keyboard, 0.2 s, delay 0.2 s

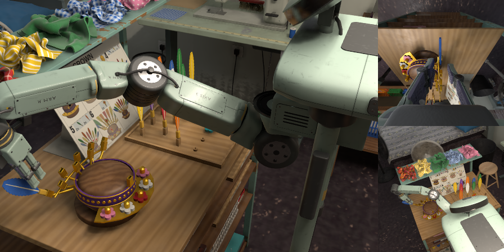R -376 669 788, 14 94 31, -91 0 42, 30. Base. Camera 874, 0 56 83, 100 -1 0

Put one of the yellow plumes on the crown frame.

> d31 f1 w13 k1 q2 j1
